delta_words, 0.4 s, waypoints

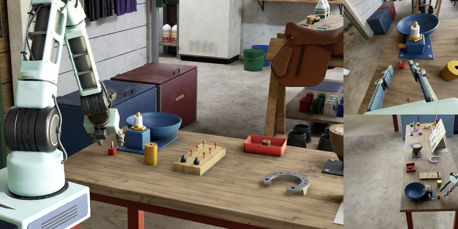R -196 587 1751, 6 65 76, 100 0 -8, 54. Base. Camera 1470, 0 27 96, 100 -1 0

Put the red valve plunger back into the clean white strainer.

R right 1 down 35 away 30 tipaway 0 B500500500
